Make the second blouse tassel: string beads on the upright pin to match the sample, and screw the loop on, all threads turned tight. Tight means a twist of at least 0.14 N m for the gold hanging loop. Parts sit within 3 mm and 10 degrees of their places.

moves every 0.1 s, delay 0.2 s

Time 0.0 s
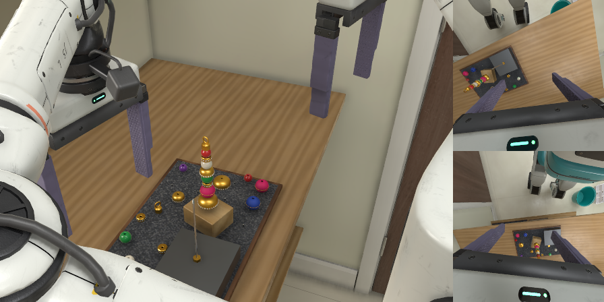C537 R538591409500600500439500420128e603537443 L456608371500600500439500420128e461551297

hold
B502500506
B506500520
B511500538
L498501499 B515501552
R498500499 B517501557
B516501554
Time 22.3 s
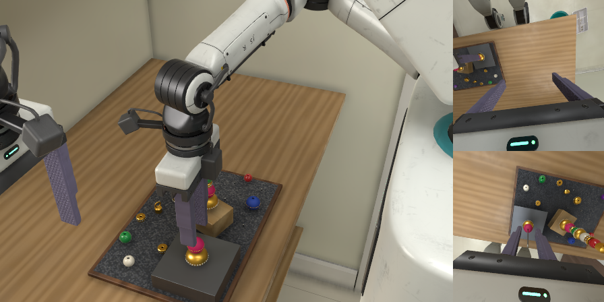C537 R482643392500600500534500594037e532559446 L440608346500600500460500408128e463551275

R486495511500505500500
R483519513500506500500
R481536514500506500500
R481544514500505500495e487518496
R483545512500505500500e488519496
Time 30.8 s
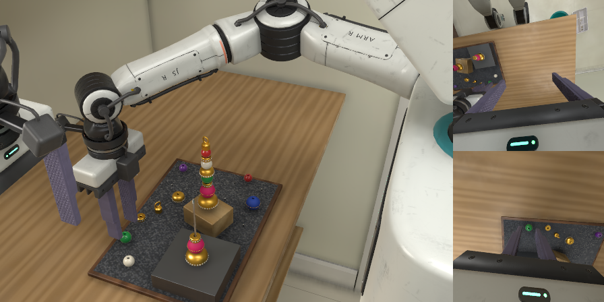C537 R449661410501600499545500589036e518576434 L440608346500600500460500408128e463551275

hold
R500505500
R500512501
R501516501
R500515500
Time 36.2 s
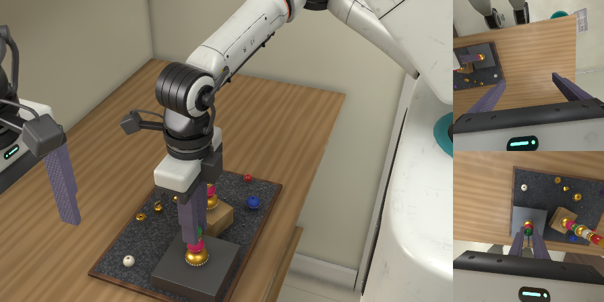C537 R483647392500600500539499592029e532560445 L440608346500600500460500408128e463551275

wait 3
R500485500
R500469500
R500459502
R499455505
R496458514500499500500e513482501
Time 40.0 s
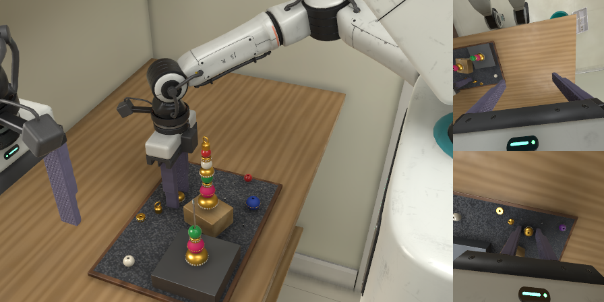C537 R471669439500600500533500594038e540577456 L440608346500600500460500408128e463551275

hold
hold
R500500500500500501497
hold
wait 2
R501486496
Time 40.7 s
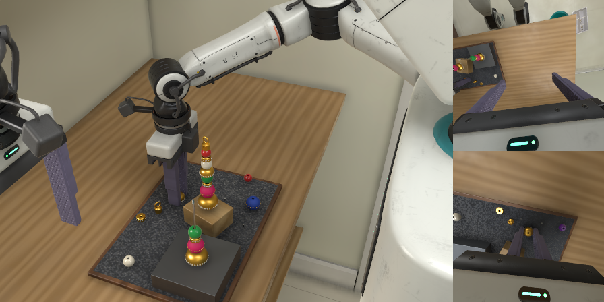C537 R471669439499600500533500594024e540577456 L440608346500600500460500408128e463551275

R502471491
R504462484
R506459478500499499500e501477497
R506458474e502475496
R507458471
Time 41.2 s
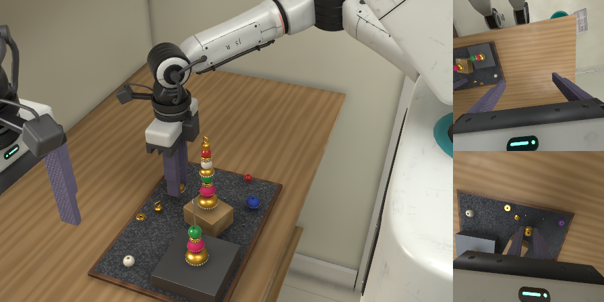C537 R472658435499600500533500594024e542572456 L440608346500600500460500408128e463551275

R508459470500499499500
R508461468500498500500
R509465465
R510471461499499499500
R510479458499498499500
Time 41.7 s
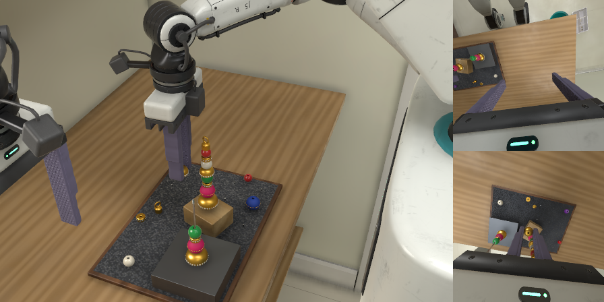C537 R476635419499600501531500595024e542560453 L440608346500600500460500408128e463551275

R510486457
R509492463500499500500e490488486
R507497472e492491489
R504500484499499500500e495496494
R502501493
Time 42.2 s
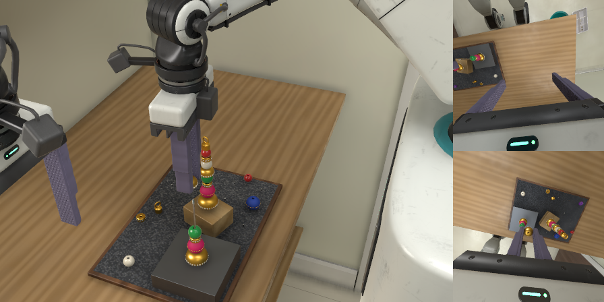C537 R481624396500600501528500596024e537552446 L440608346500600500460500408128e463551275

hold
hold
hold
R500501500
R500503500500500499500
R500505500
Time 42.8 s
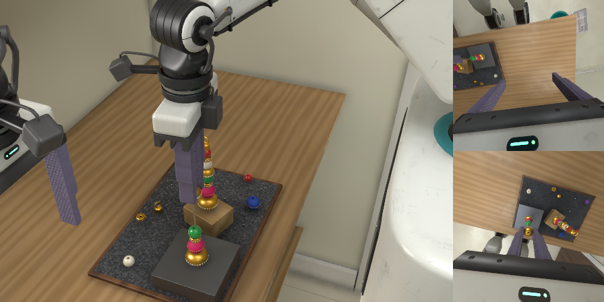C537 R483624392500600500528500596024e536551445 L440608346500600500460500408128e463551275

R500506500
R500506500
R500505500
R500504500
hold
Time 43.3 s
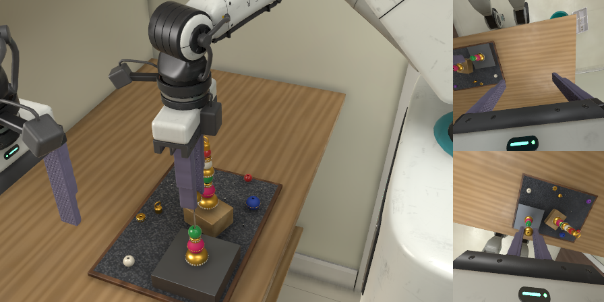C537 R483627392500600500528500596024e535552445 L440608346500600500460500408128e463551275

hold
hold
R500510500
R500522500
R500527500
R500525500
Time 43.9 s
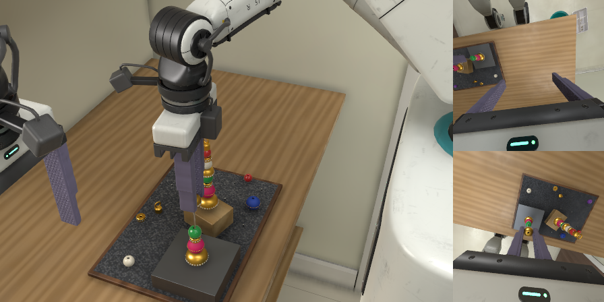C537 R483630392500600500528500596024e535553445 L440608346500600500460500408128e463551275

R500519500
R500512500500500501511
R500506500
hold
R500500500
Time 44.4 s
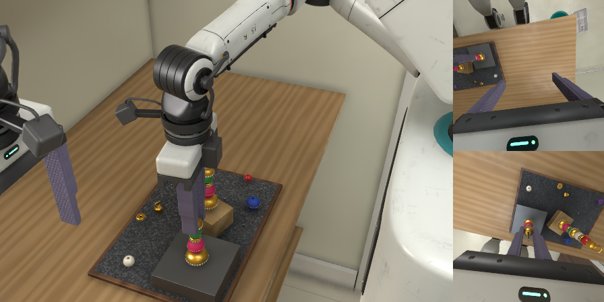C537 R482641392500600500527500596024e533558446 L440608346500600500460500408128e463551275

hold
hold
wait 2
R498487500
R496475501
R491473501500498500500
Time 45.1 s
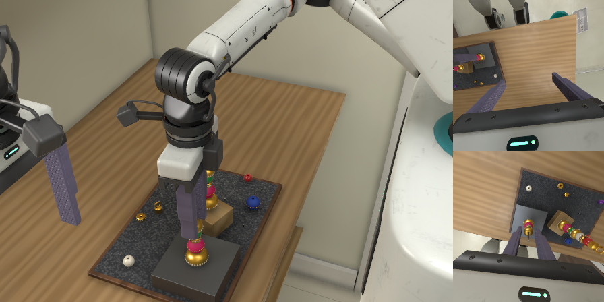C537 R483642392500600500527500596035e533559446 L440608346500600500460500408128e463551275

R486479502500497499500
R479495502500497499500
R474513503500496500500
R471526504500495500500
R470533504500495501500
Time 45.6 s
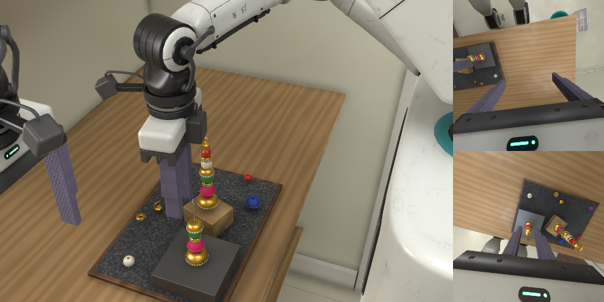C537 R476631393500600500524500597035e531556443 L440608346500600500460500408128e463551275

R470536504500495501500
R470537504500495501500
R473535503500495501500e484520485
R478532503501496501500
R485524502
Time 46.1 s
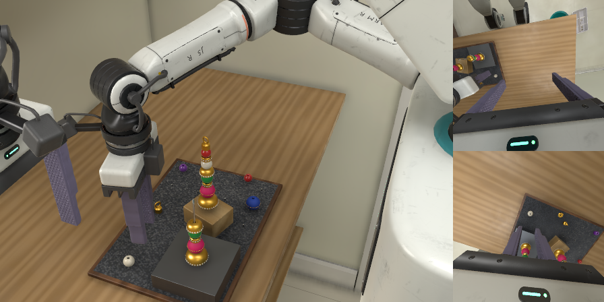C537 R460649395501600499514500599035e521568436 L440608346500600500460500408128e463551275

R492516501500499501500
R497508501
R499503501
hold
hold
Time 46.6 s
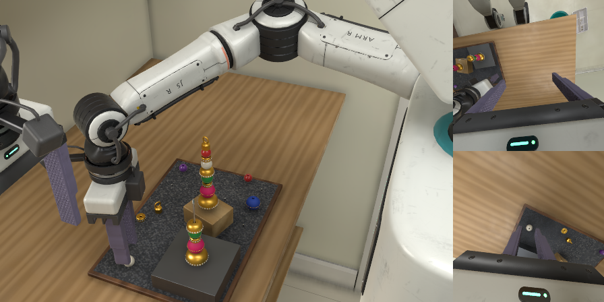C537 R452661396501600500510500599035e516575431 L440608346500600500460500408128e463551275

R500506501
R500512501
R500515501
R500514501
R500512500
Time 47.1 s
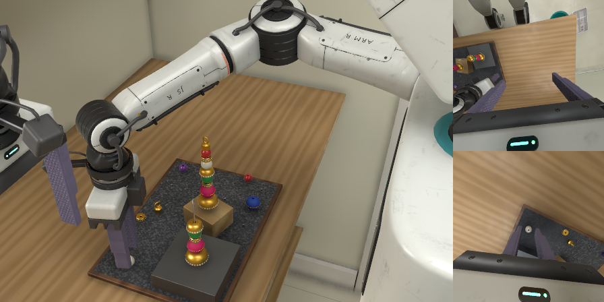C537 R452664396500600500510500599035e516576431 L440608346500600500460500408128e463551275

R500508500500500500480
R500504500
hold
hold
hold
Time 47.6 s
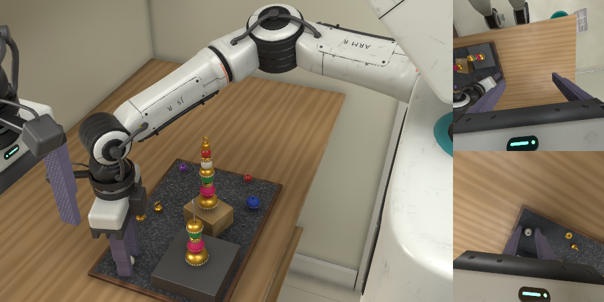C537 R452669396500600500510500599035e515579431 L440608346500600500460500408128e463551275

hold
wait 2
R504485500500499500500
R508470499500498500500
R515461498500498500500
R521458497500497500500
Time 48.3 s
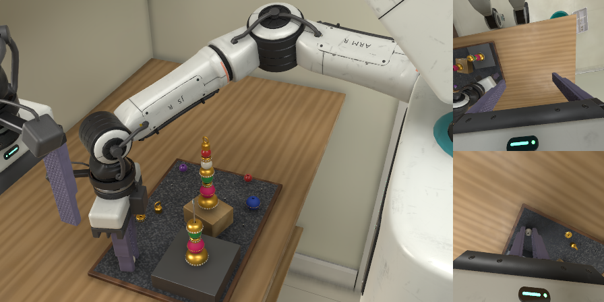C537 R453667396500600500510500600018e516578431 L440608346500600500460500408128e463551275

R524455496500496500500
R526455495500495499500
R527455496500495498500e517473509
R527456496500496499500e519474509
R529461496500495499500e519478509
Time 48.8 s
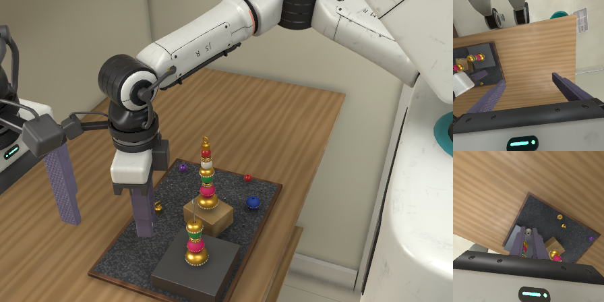C537 R464643394499600500503500600018e524563439 L440608346500600500460500408128e463551275

R529468496500495499500
R525481496499496499500
R520494497500497499500
R511501498500498499500
R504502499
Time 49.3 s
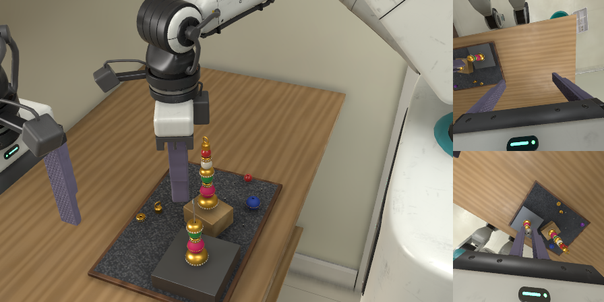C537 R479624392499600500494500600018e534553444 L440608346500600500460500408128e463551275

hold
hold
hold
R500501500
R500503500
R500505500
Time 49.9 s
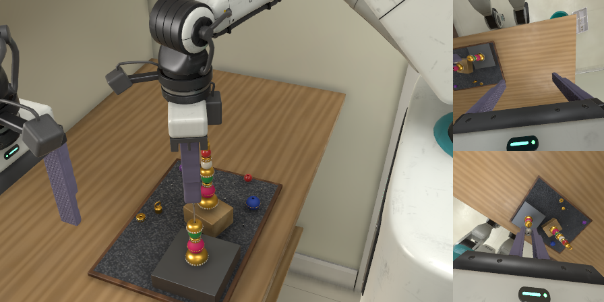C537 R483624392500600500492500600018e535553445 L440608346500600500460500408128e463551275

R500505500
R500505500
R500505500
R500504501
hold
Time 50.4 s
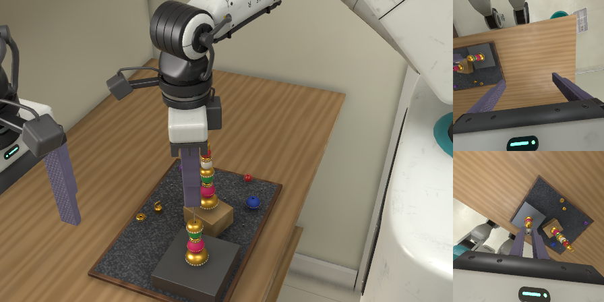C537 R483627392500600500492500600018e535554445 L440608346500600500460500408128e463551275

hold
hold
R500509500
R500518500
R500520499
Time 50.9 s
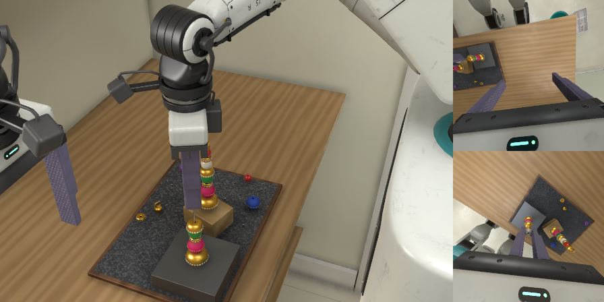C537 R483628392500600500492500600018e535554446 L440608346500600500460500408128e463551275

R500518499
R500514500
R500510501500500500514
R500505500
hold
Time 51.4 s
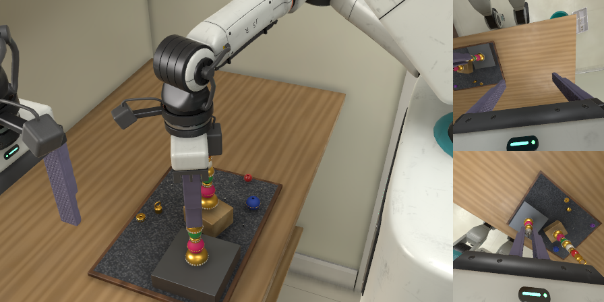C537 R483638392500600500492500600018e533558446 L440608346500600500460500408128e463551275

hold
hold
hold
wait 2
R500485500
R499469501
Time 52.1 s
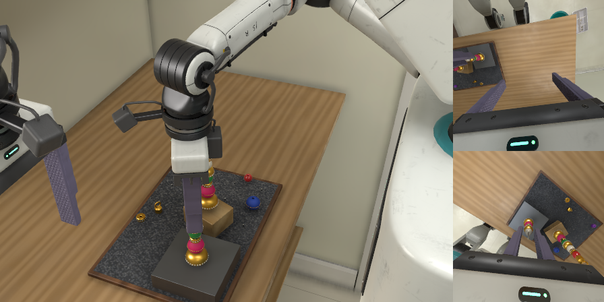C537 R483639392500600500492500600032e533559446 L440608346500600500460500408128e463551275

R496463505500499500500
R491465510500498500500
R484479518500496499500e502493498
R478496525500494499500
R475515528500494500500
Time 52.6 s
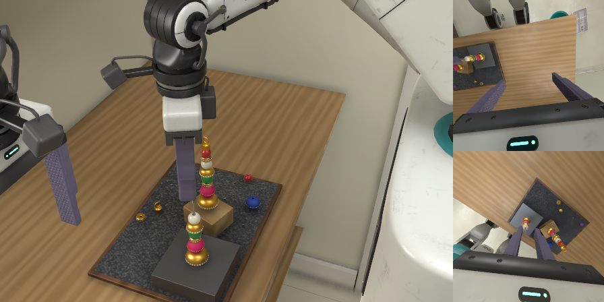C537 R480622395499600500490500599032e535554446 L440608346500600500460500408128e463551275

R474529529500494500500
R475537527501494500500
R477540525501495501500
R477541525500495501500
R477540525500494501500
